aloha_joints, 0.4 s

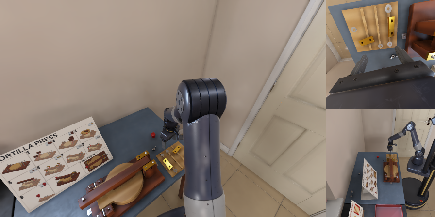R joints 4 36 95 2 48 -38, 487 -24 930, 2 2 -100, -54 84 1, 82. Torso joints 527. Base. Camera 25 132 1566, 76 -20 -61, -25 -97 0
[0.069, 0.622, 1.660, 0.028, 0.843, -0.657, 0.75, 0.527, 0.000, 0.000, 0.000]

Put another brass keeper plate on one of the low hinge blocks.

[0.203, 0.775, 1.607, 0.040, 0.735, -0.861, 0.77, 0.527, 0.000, 0.000, 0.000]
